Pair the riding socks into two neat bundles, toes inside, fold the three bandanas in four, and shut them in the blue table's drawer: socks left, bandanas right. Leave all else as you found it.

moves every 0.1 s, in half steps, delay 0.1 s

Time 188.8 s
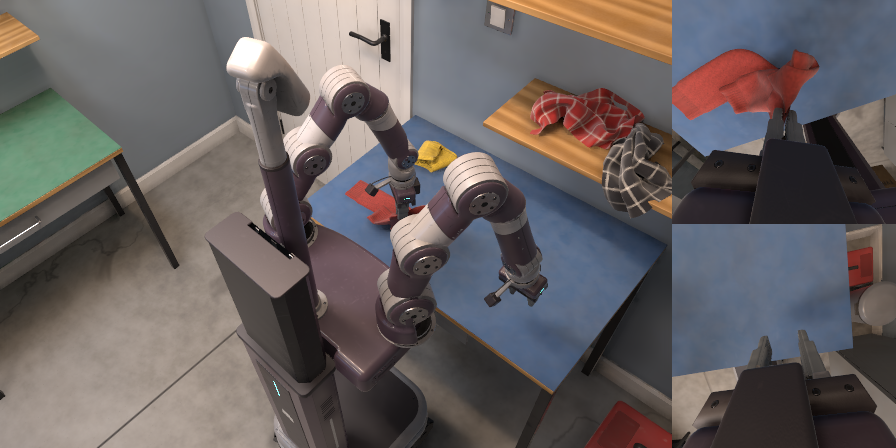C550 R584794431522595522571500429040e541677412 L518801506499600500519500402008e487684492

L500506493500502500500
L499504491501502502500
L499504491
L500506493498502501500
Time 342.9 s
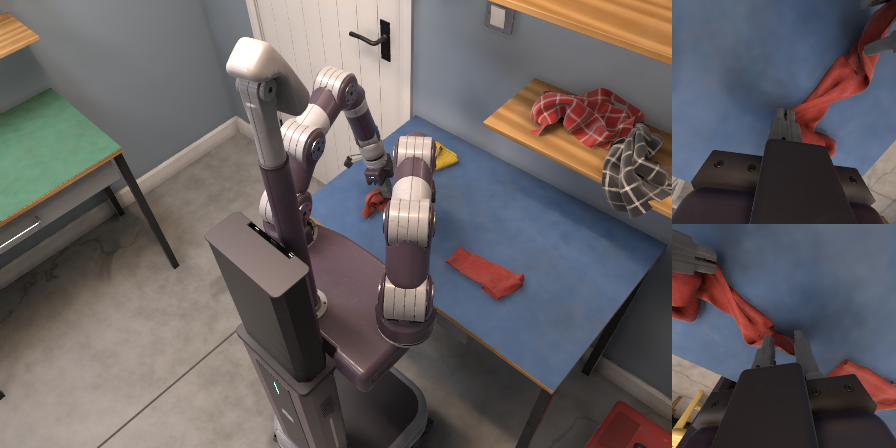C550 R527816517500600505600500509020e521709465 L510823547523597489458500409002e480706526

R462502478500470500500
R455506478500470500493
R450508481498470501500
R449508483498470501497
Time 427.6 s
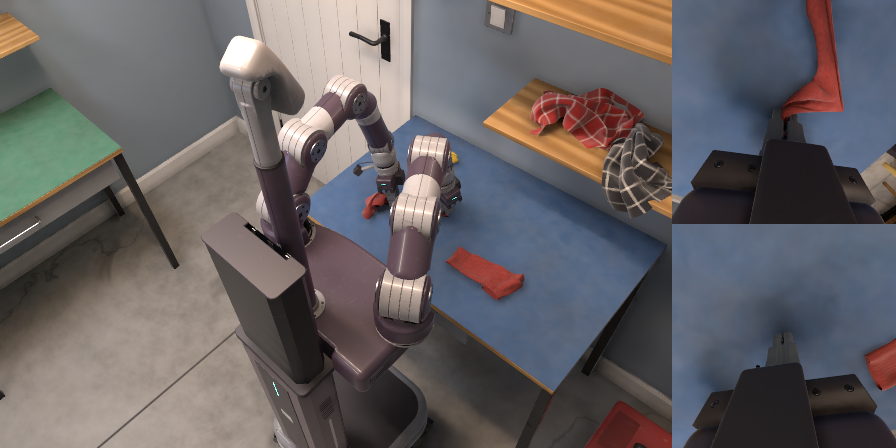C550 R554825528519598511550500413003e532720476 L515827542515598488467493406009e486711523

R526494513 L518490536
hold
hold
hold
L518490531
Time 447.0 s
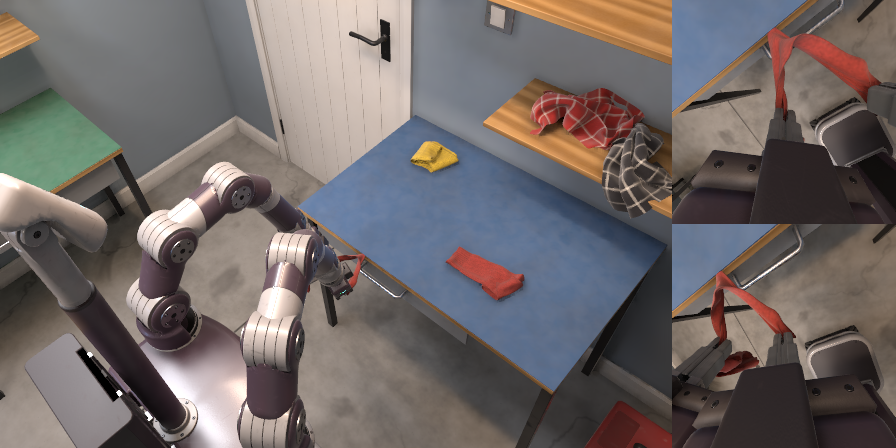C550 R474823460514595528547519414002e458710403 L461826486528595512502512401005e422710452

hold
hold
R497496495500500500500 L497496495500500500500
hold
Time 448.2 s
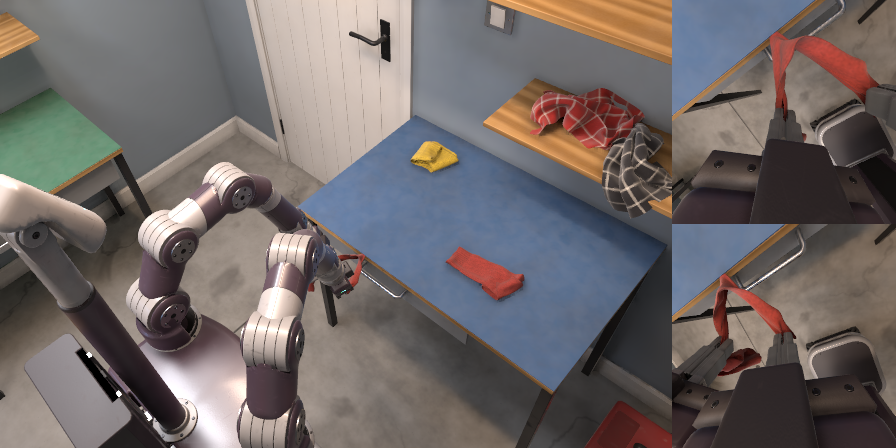C550 R474822461514594530548520414002e458711403 L462825486528595513502513401005e422710452

hold
hold
hold
hold
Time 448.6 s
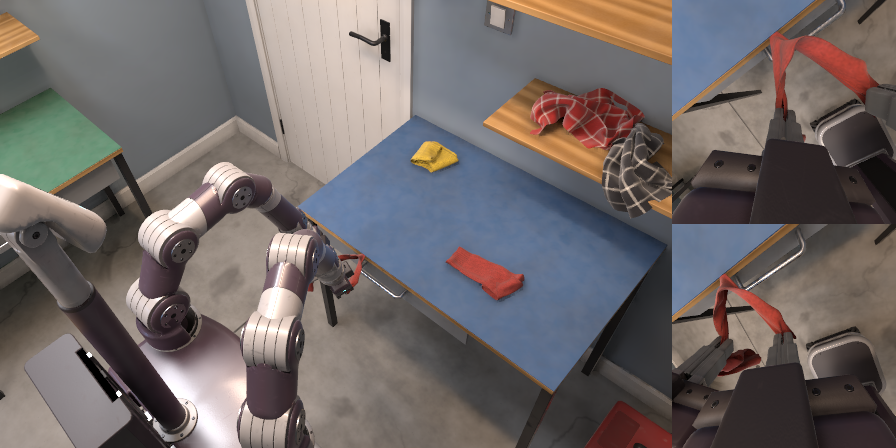C550 R474822461514594530548520414002e458711403 L462825486528595513502513401005e422710452

hold
hold
hold
hold
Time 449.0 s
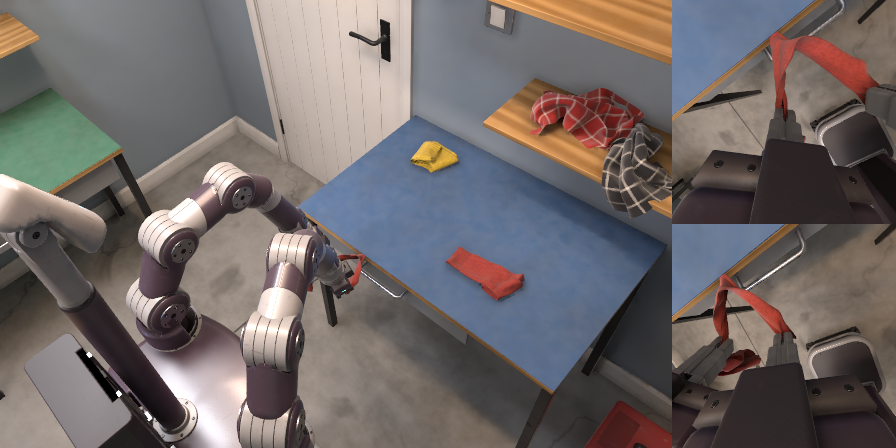C550 R474822461514594530548520414002e459711404 L462825486528595513502513401005e422710452

hold
hold
hold
hold
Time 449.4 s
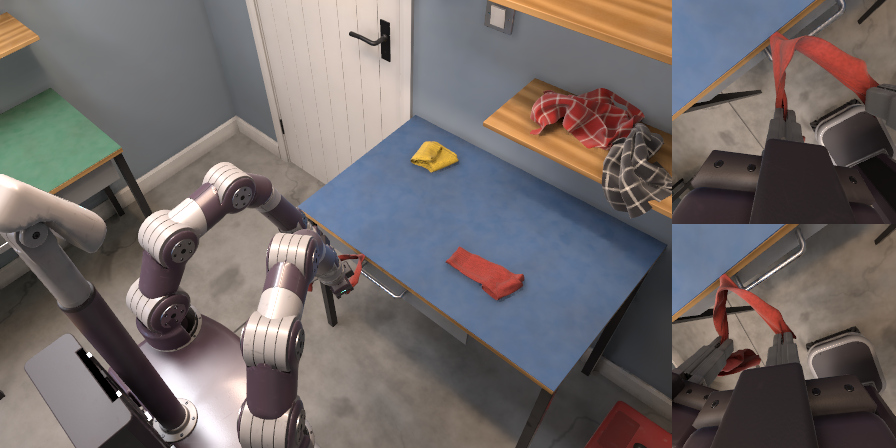C550 R474822461514594530548520414002e459711404 L462825486528595513502513401005e422710452

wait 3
R503492489493500500500 L495490496496502505500
R509484492486498499500 L501482502492502507500
R515476494477498500500 L506478506487502510500
R521470497474498499500 L510472508486502511500
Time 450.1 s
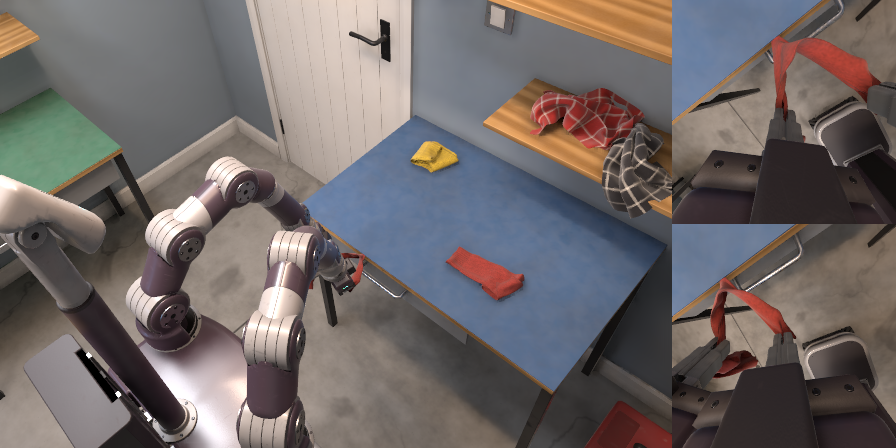C550 R477820462515596522549512413002e460710405 L464823488524597508501508400005e425708455

R523466500475498501500 L509468511487502513500
R523464503479498501500 L510468513488502512500
R523464507487498501500 L511468515
R525464511 L513468513
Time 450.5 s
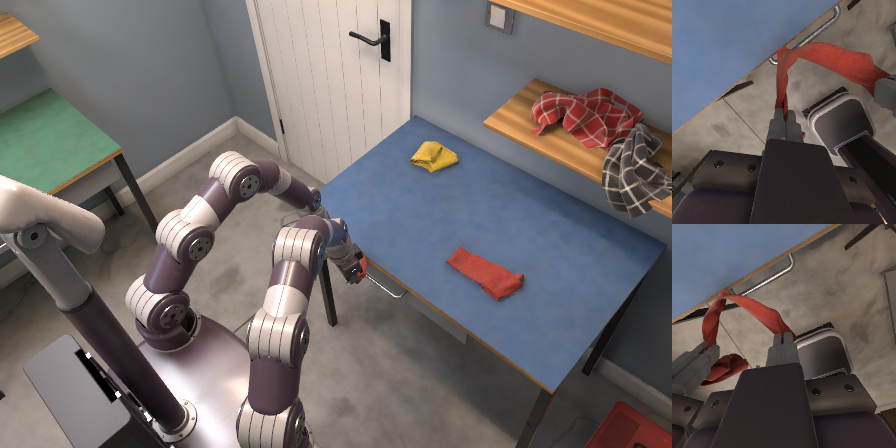C550 R483813464515599509550500413002e462710407 L466817491517598500500500400004e426707457

R525462511 L512468512
R525460511 L512468512
R522462510 L509470511
R518466510 L507472508
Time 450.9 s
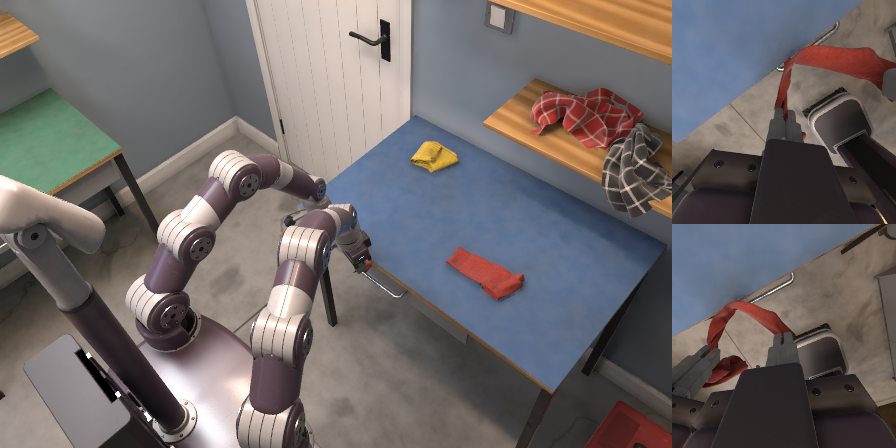C550 R488806468514599508550500413002e465710407 L469812495517599500500500400004e426706457

R513472506 L503474505
R509478499 L501478502
R505482497 L499482498500500500500
hold
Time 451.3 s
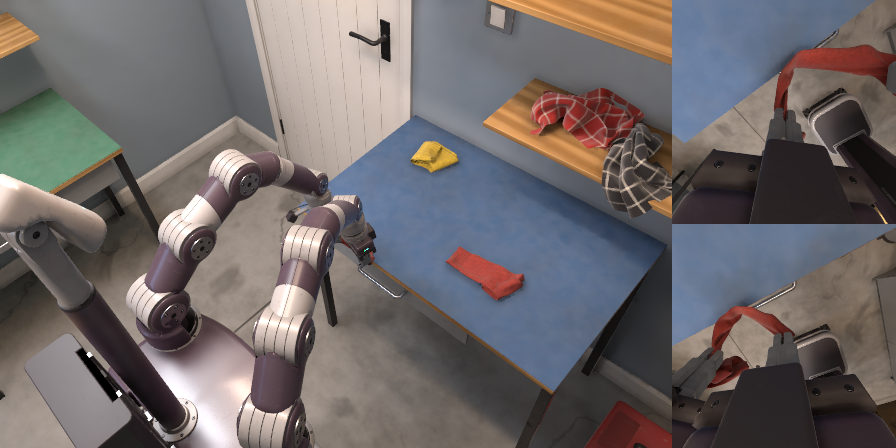C550 R490803470514599508550500414002e465710407 L470810496517599499500499400004e426706457

L496486498
hold
hold
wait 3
R498486489 L495482499
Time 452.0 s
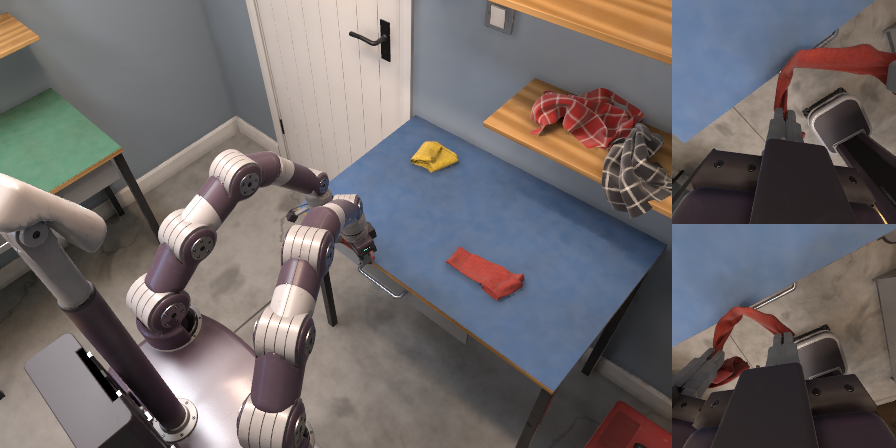C550 R490803470514599508550500413002e465710407 L470810496517599499500499400004e426706457

R497480488 L492478498
R498478485 L491476496
R498478485 L489474497
R497474483 L488472495
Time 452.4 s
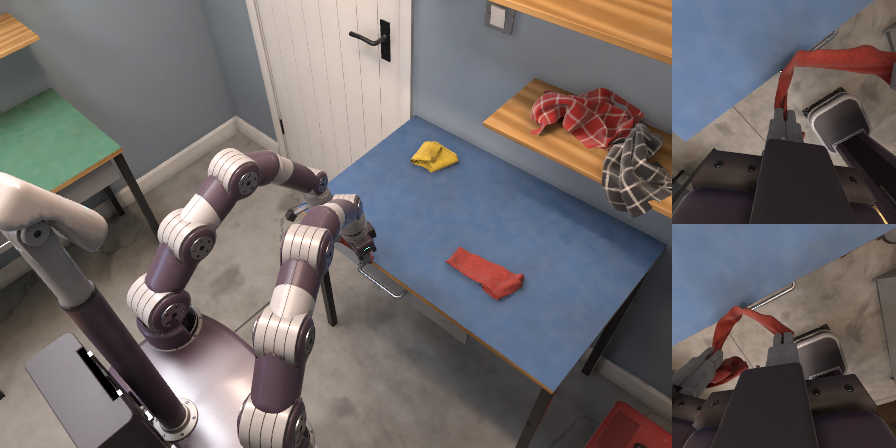C550 R490802469514599509550500414002e465708405 L470809496517599499500499400004e425705457

R497474483 L488472495
R497478483
R498480485 L491476496
hold
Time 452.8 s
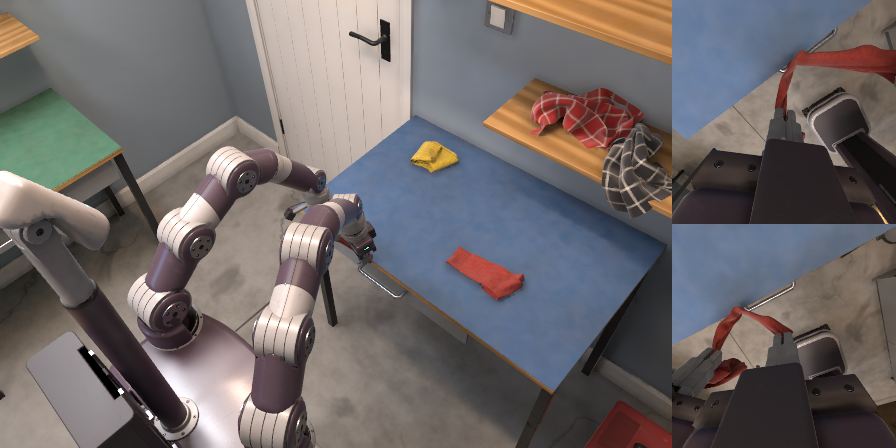C550 R490801468514599509550501414002e465706404 L469808496517599499500499400004e424704456

hold
hold
L491478496
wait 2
R498478485 L491476496
R497476483 L488474495
R496474481 L488472495
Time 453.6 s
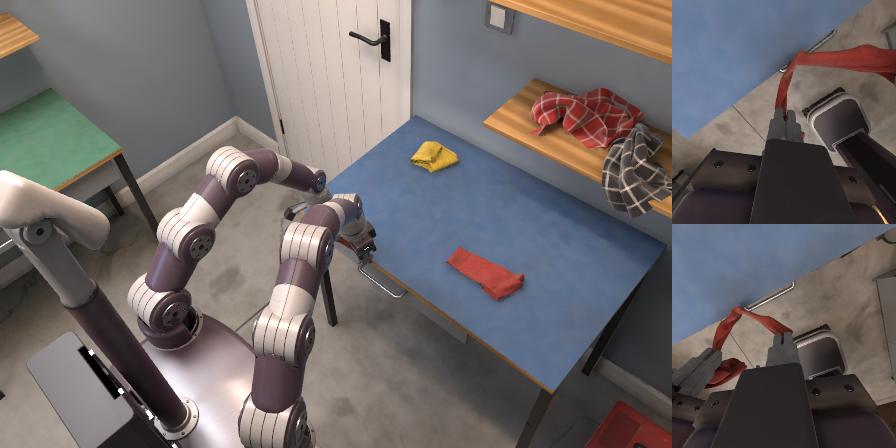C550 R490800468514599509550501414002e465706404 L469808496517599499500499400004e424703456

R498472480 L488472495
R498472480 L486472496
R497472479 L485470495
hold
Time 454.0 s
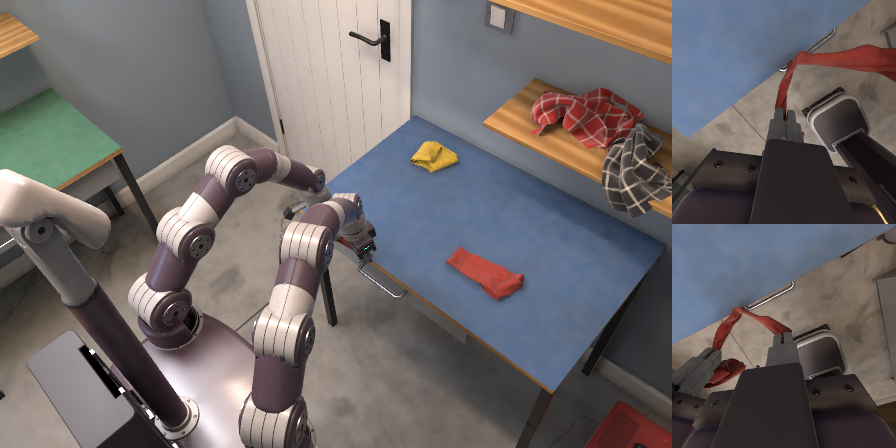C550 R490799468514599509550501414003e465704403 L469807496517598499500499400004e424702456

hold
hold
hold
hold
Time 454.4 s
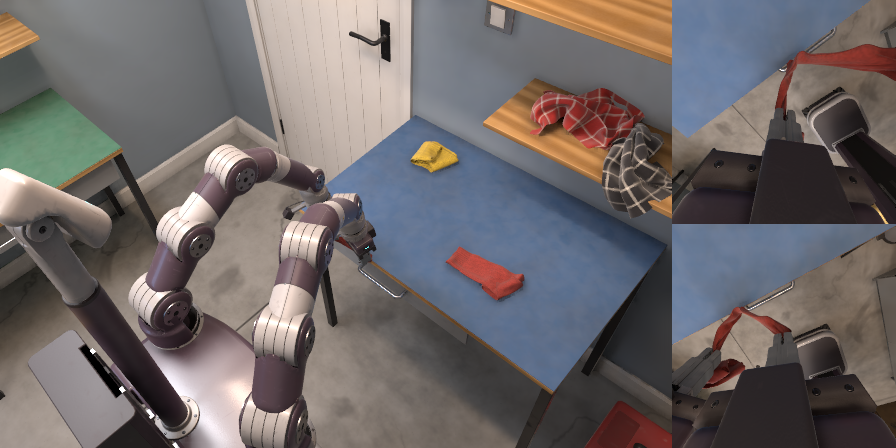C550 R490799468514599510550501414003e464704403 L469807496517598499500499400004e424702456

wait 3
L488474495
R495484480 L488480495
R494494478495502499500 L486488496
R493506476493502500500 L486498496502500503500
R493518476 L486508496503500505500
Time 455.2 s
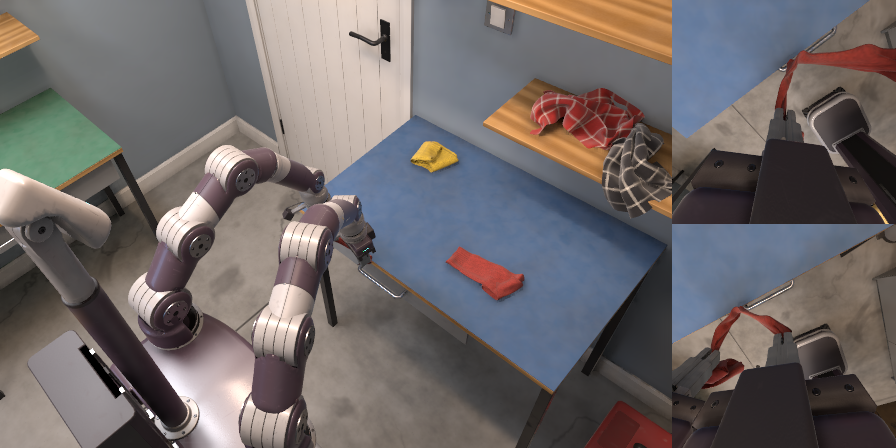C550 R489801467514599509550501413002e465706404 L468809496517598499500499400004e424704456

R491524477494500501500 L489514497
R491528477 L489516497502500503500
R490530478495502503500 L488522495501500506500
R490532478494502506500 L490524494501498509500
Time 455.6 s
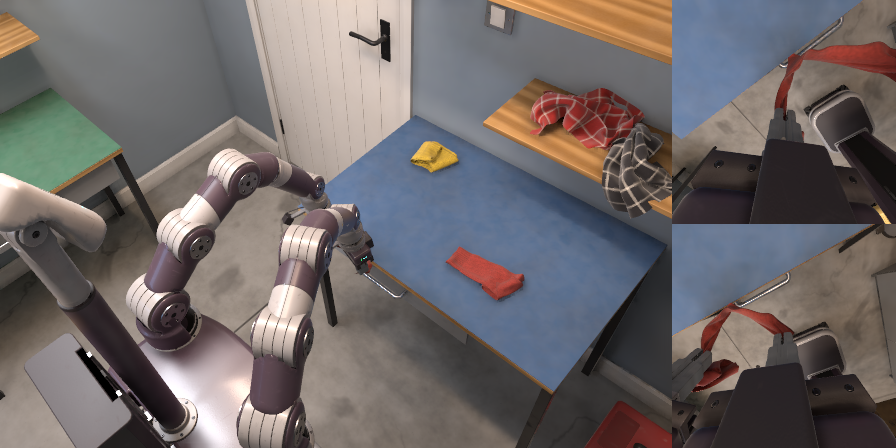C550 R487809464513599507550499413002e465710406 L466814495515599500500500400004e426707458

R487534478492500507500 L489524490501496509500
R486534476492500510500 L487526487502494511500
R483532475493500511500 L483528482500492512500
R483532475493500511500 L483526482500492512500
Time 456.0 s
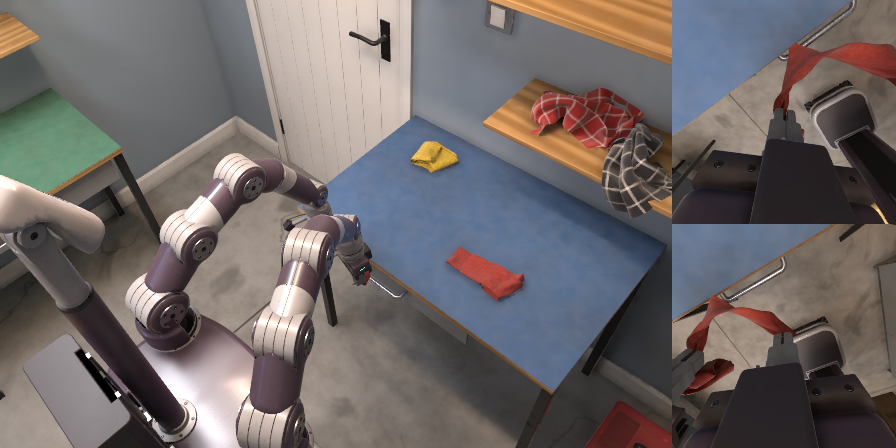C550 R485817461508600503549499413002e466714408 L464821494508600501503501400004e429712458

R483536475492500510500 L483526482500494512500
R485536474492500510500 L484528484500494512500
R486536476 L487530487
R489538477 L488532488
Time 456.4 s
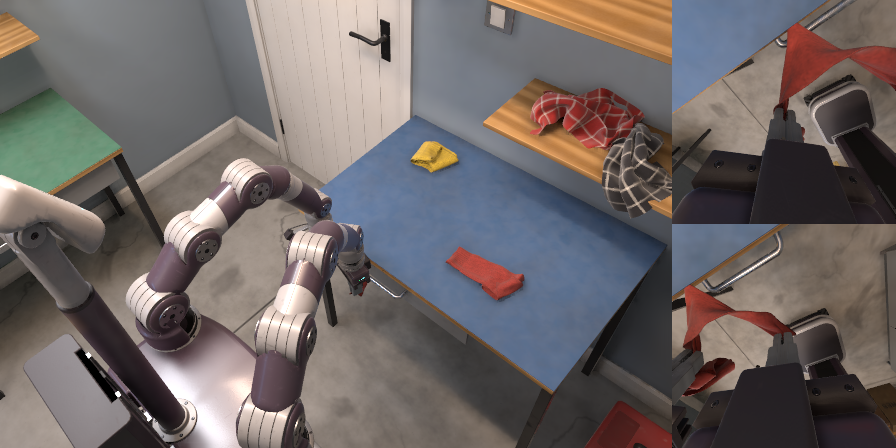C550 R482825458502600500549499413002e467719410 L462827491501600501508501400004e431716459

R489536477 L488530488
R494530490 L494524494
R497524495 L498520497
R498516497 L499514498
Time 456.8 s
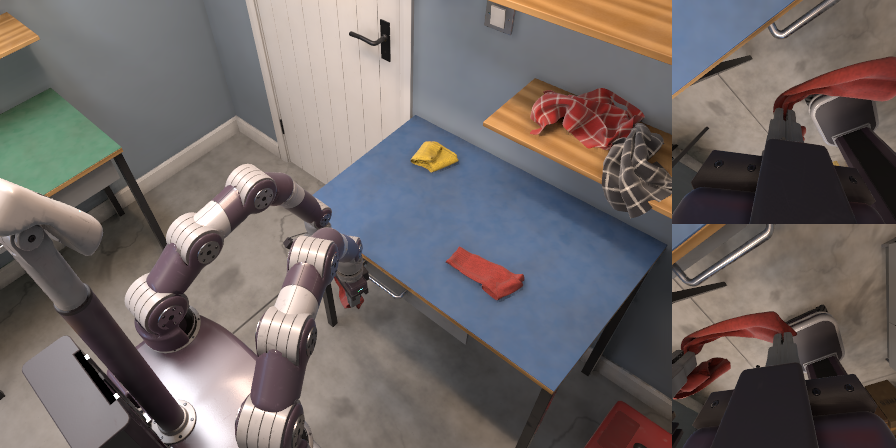C550 R480833455501600498550498413002e467724411 L460834489500600501508501400004e432720460

R499506498 L499506498
hold
hold
hold
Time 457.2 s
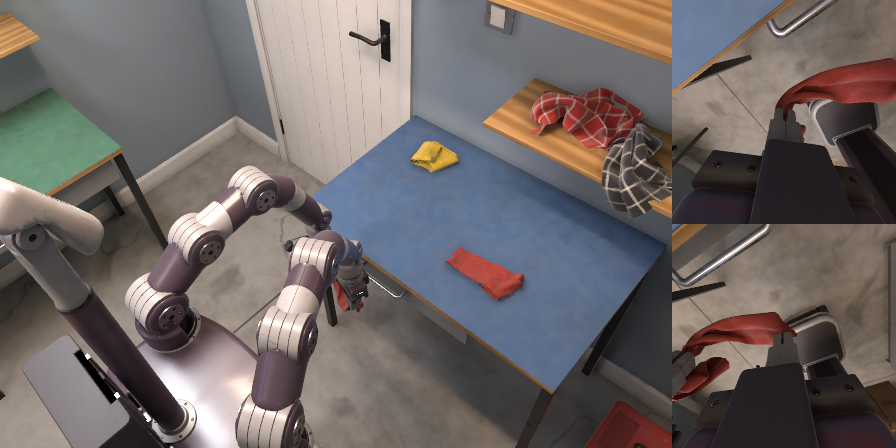C550 R480835455501600498550498413002e467725411 L460836490500600501508501400004e433721460

hold
hold
hold
hold
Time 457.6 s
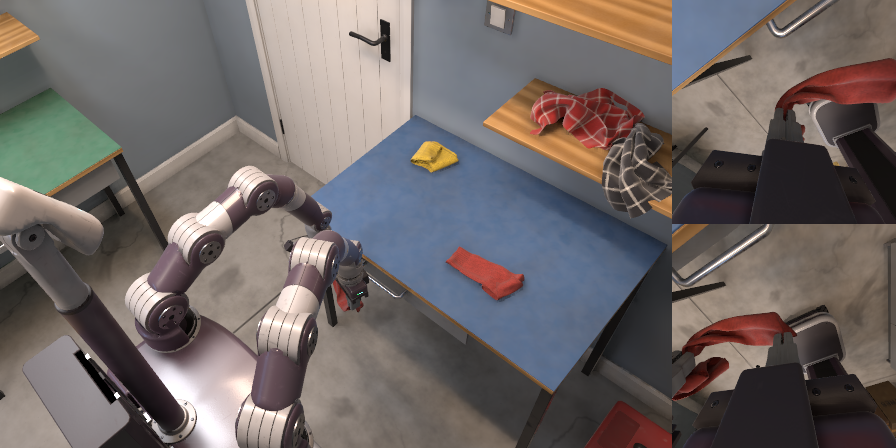C550 R480835455501600498550498413002e467725411 L460836490500600501508501400004e433721460

hold
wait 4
R499492498 L499494498500500500515
R499488498 L497492499500500500536
R499478498 L495484503
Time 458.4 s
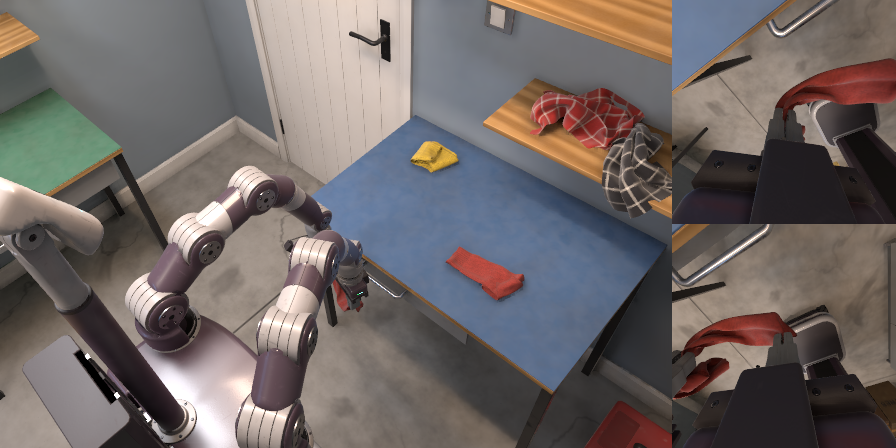C550 R480834455501600498550498413002e467724411 L460835490500600500508500400033e432721460

R501468497 L492476507500498500503
R501456497502496496500 L488462514501492497500
R502442499504494495500 L482450525501488495503
R500430500504494495500 L476438535500486493500
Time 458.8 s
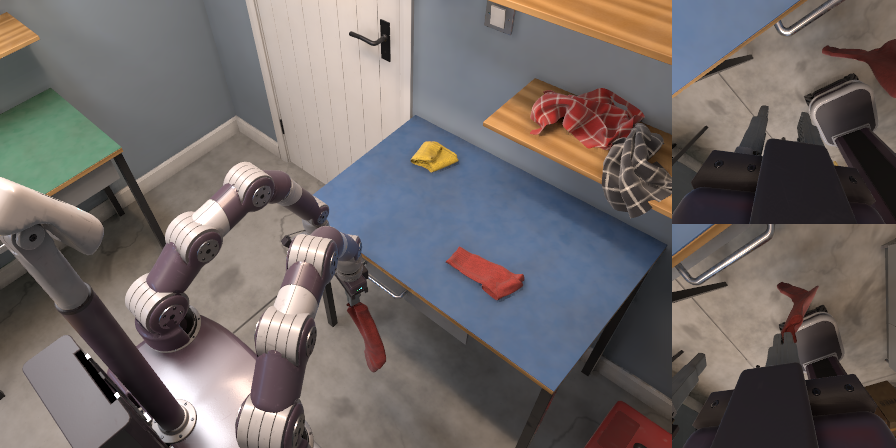C550 R480826455502600500551499414002e466716408 L458829493501600501512501401046e428715461

R500422500504492495500 L472430542500486493503
R502416499504492495500 L472428542500486493500
R502416499506494494500 L471430538500484493500
R503418501507494491500 L473436532501484495500
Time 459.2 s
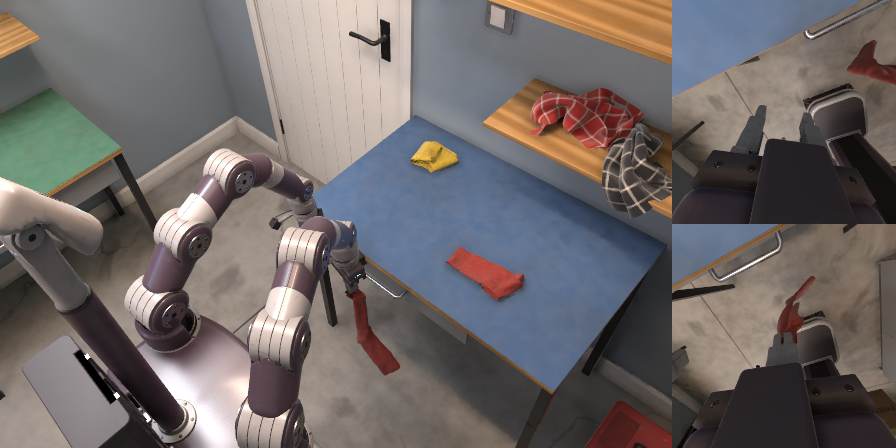C550 R481809455506600504556500417002e463704402 L452815501507600502523500403049e419705462

R502420503509492488500 L474440527502484496500
R503422505510492485500 L473446521502484496500
R504422507510492485500 L473448518502484496500
R503422510511492487500 L475448517502484496500
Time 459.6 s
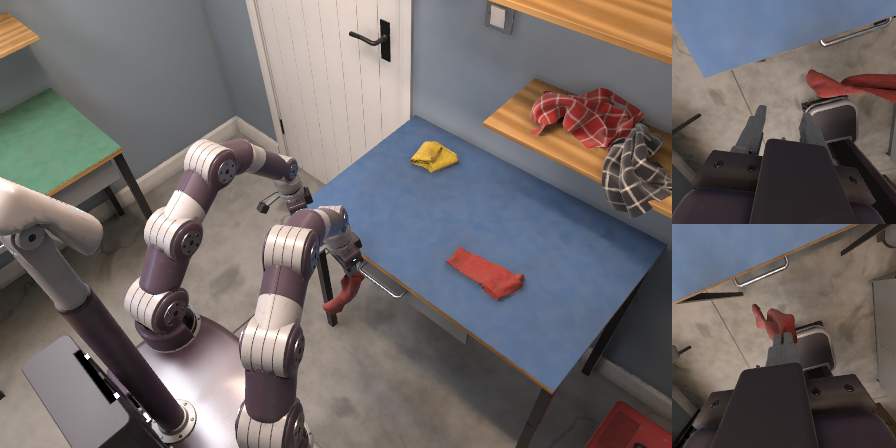C550 R481792457515598512560501420002e459693394 L446802507511599505535500406049e412698460

R503420512512492486500 L474448515501484495500
R503420512512492486500 L472452512501484495500
R503420512510492485500 L472454512502484496500
R502420515510492485500 L474454511502484496500
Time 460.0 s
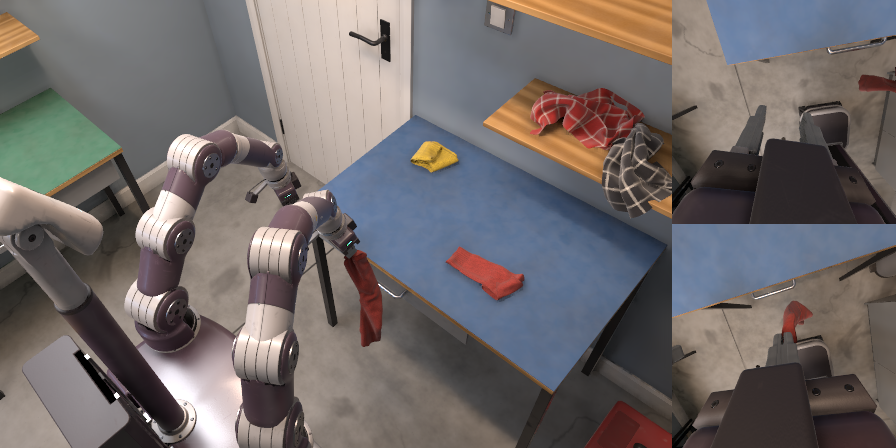C550 R482777460523595521565501424002e456687388 L440793511514599507544500410049e407693458

R503420517512492486500 L474456511502484496500
R502420515512492486500 L474458511504486495500
R502422515512494486500 L476458510504486495500
R501420518514496485500 L477460509503488494500
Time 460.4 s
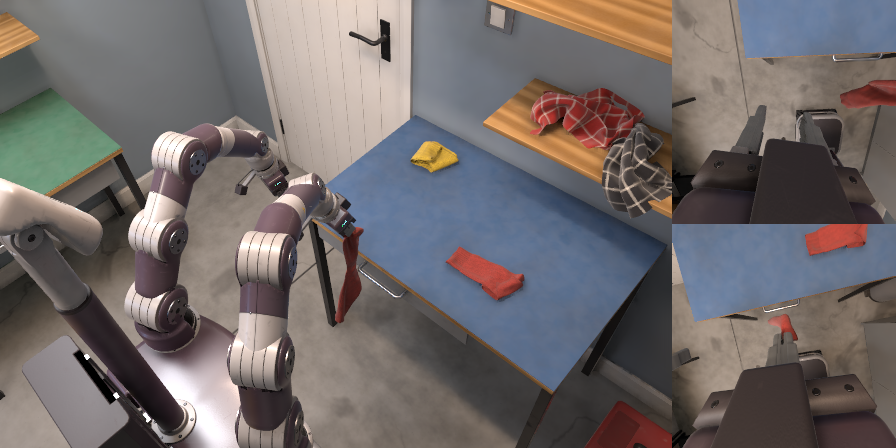C550 R482758464533589532570500428002e453681381 L434783514517598512556500417049e401687454

R499420519514498485500 L477462509503488494500
R498422520514500485500 L477462509506488494500
R496422521516500484500 L477464509506490494500
R495422524516500484500 L481466507506490494500
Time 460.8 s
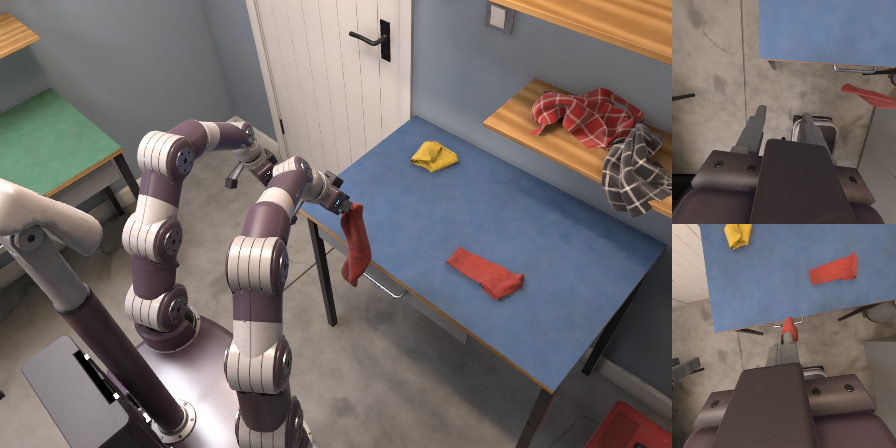C550 R482741469542581541570500429002e450679377 L429775516520596517563500422049e396683450

R495424524514500485500 L481466507506490494500
R495430524515500486500 L482470506504490495500
R494438522513500487500 L484476505504492495500
R497452515510500489500 L488482503504494495500
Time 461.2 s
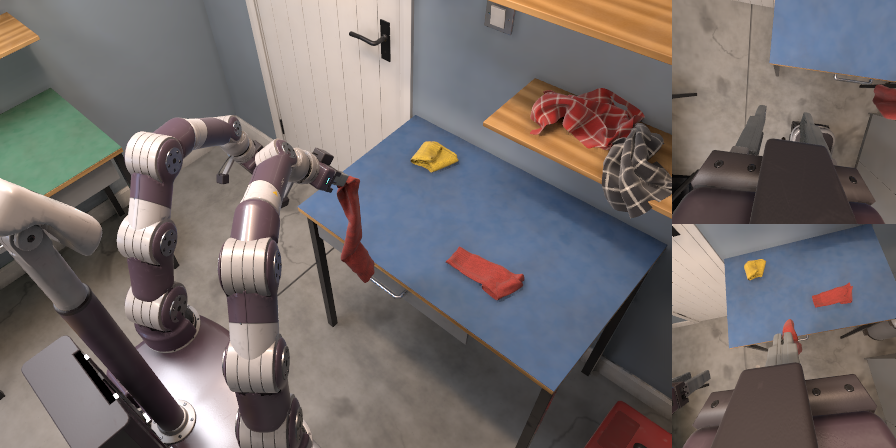C550 R481725474550571549570500429002e448678377 L425768518523595522569500427049e393680447

R498466508508500493500 L493486500503496498500
R499482503 L496492498
R499494498
hold
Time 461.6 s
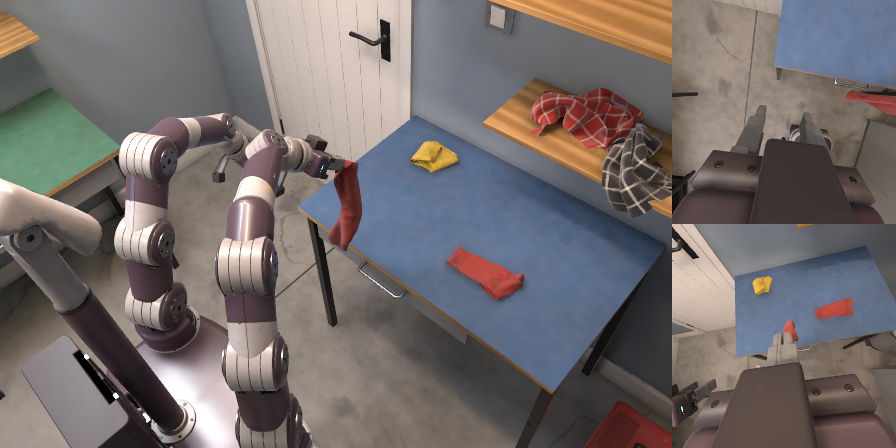C550 R480719476553567552570500429002e448678377 L423766518524594524570500429049e392679446

hold
hold
hold
R500498496
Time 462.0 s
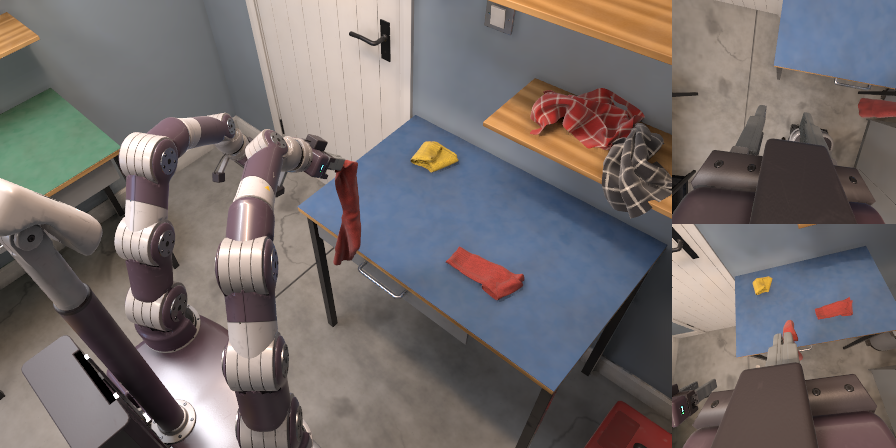C550 R480719477553567552570500429002e448678377 L423766519524594524570500429049e392679446

hold
R500498496
hold
hold
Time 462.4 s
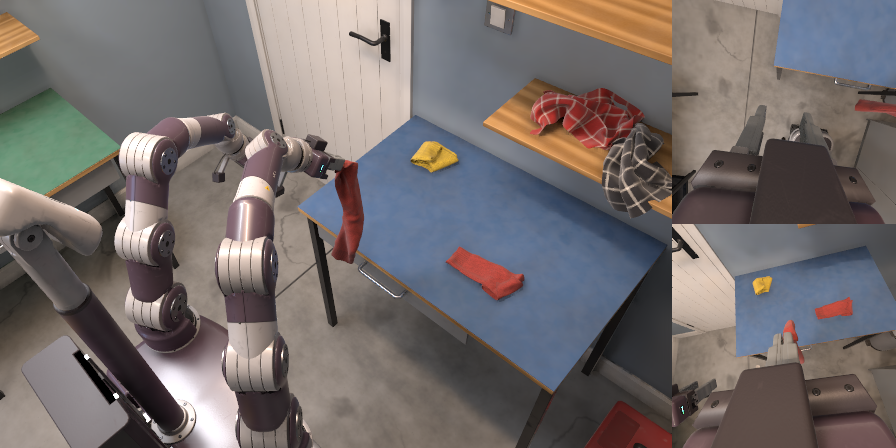C550 R480719476553567552570500429002e448678377 L423766519524594524570500429049e392679446

hold
hold
hold
hold
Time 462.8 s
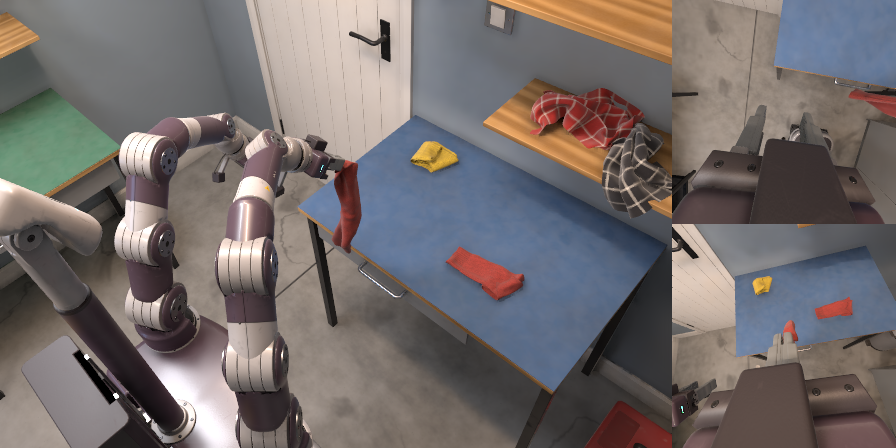C550 R480719476553567552570500429002e448678377 L423766519524594524570500429049e392679446

hold
hold
hold
hold
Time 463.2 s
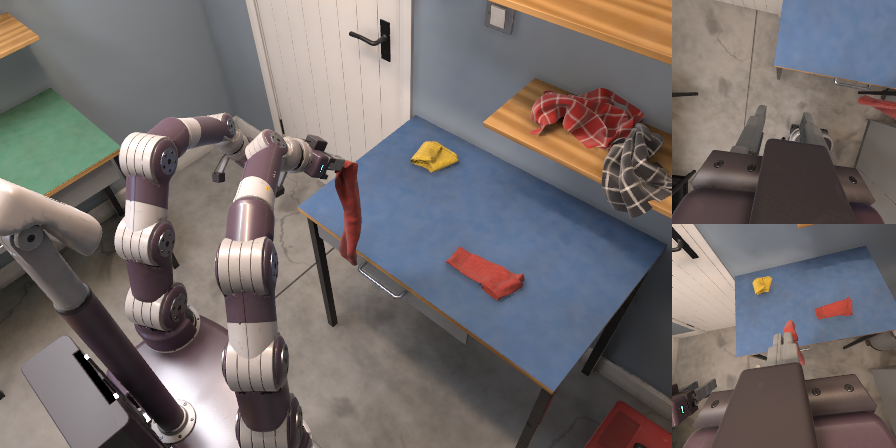C550 R480719476553567552570500429002e448678377 L423766518524594524570500429049e392679446

hold
hold
hold
hold
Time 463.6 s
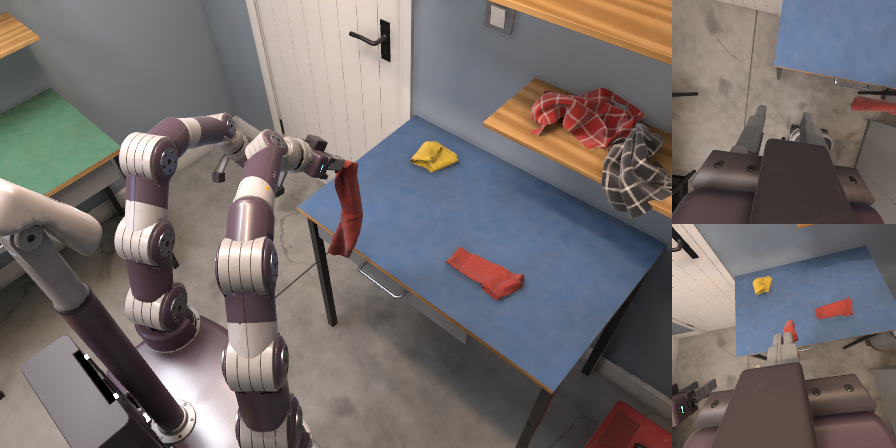C550 R480719476553567552570500429002e448678377 L423766518524594524570500429049e392679446

hold
hold
hold
hold
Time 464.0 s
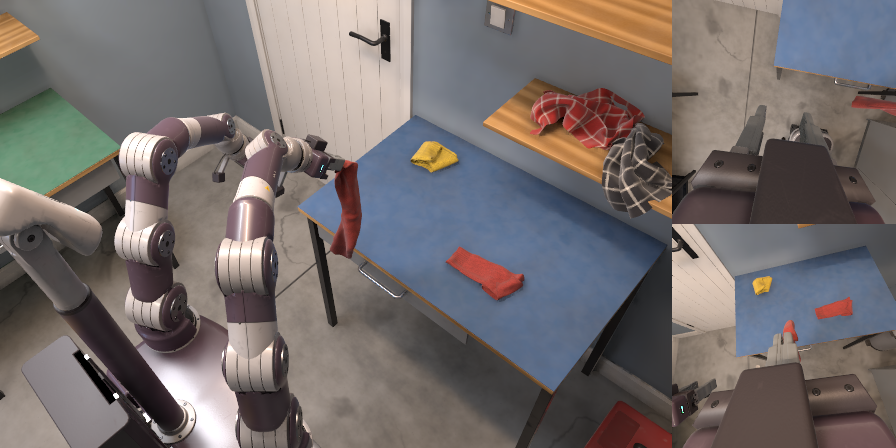C550 R480719476553567552570500429002e448678377 L423766518524594524570500429049e392679446

hold
hold
hold
hold
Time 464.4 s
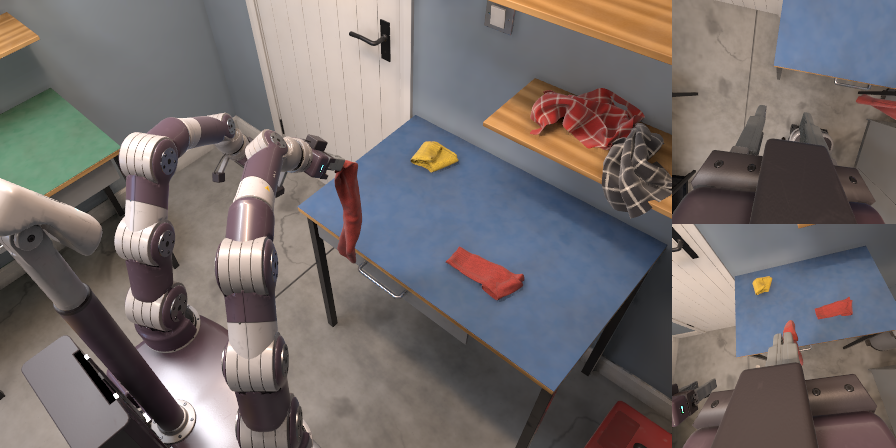C550 R480719476553567552570500429002e448678377 L423766518524594524570500429049e392679446

hold
hold
hold
hold
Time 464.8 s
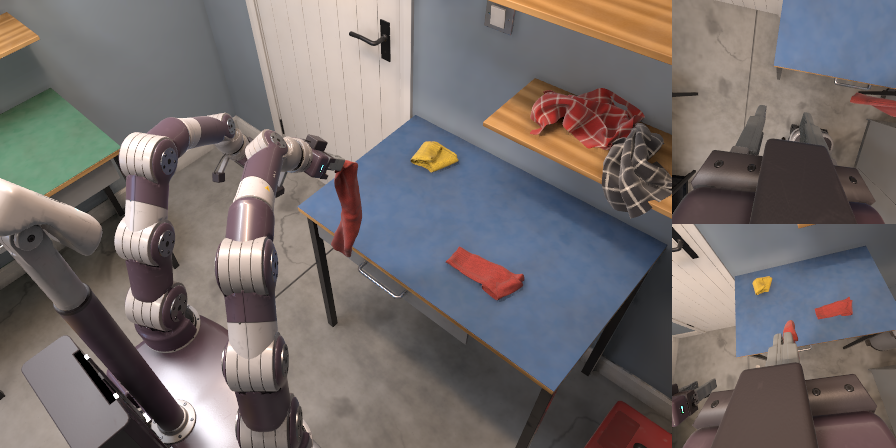C550 R480719476553567552570500429002e448678377 L423766518524594524570500429049e392679446

hold
hold
hold
hold
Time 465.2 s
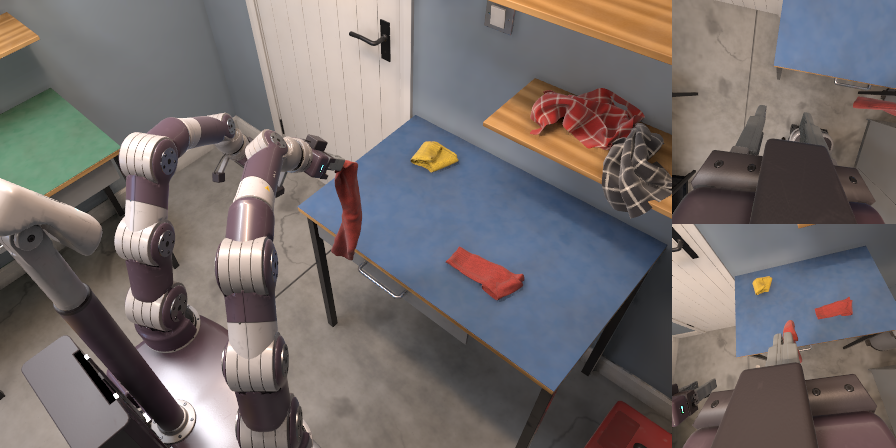C550 R480719476553567552570500429002e448678377 L423766518524594524570500429049e392679446

hold
hold
hold
hold
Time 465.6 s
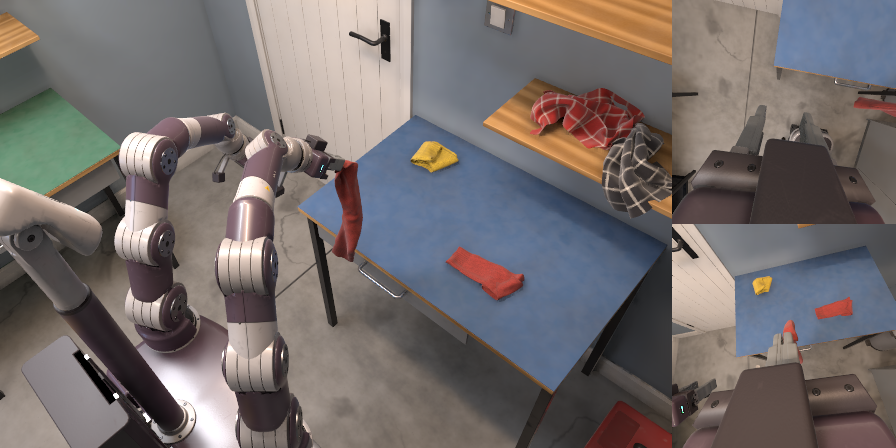C550 R480719476553567552570500429002e448678377 L423766518524594524570500429049e392679446

hold
hold
hold
hold
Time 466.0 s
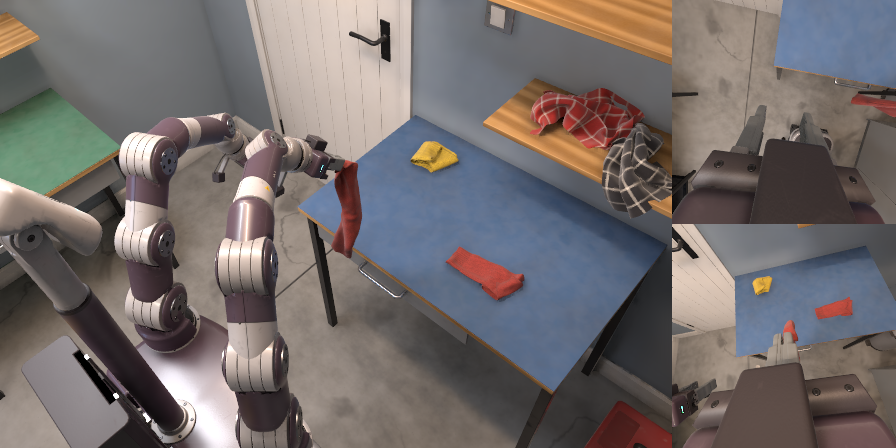C550 R480719476553567552570500429002e448678377 L423766518524594524570500429049e392679446

hold
hold
hold
hold
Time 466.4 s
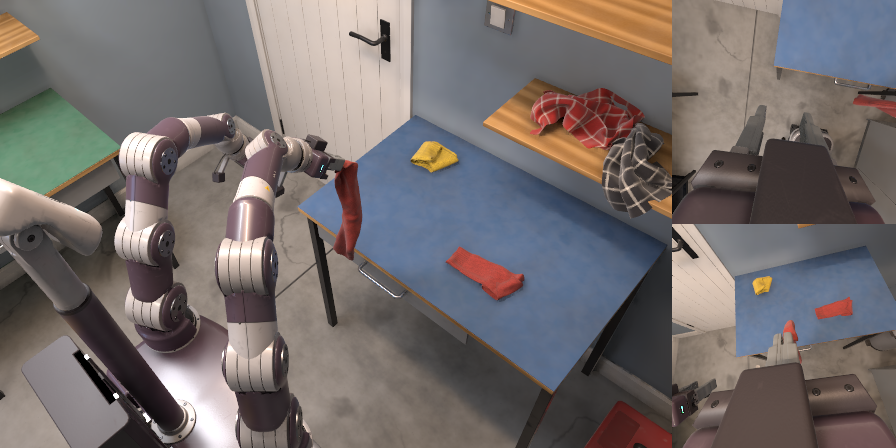C550 R480719476553567552570500429002e448678377 L423766518524594524570500429049e392679446

hold
hold
hold
hold
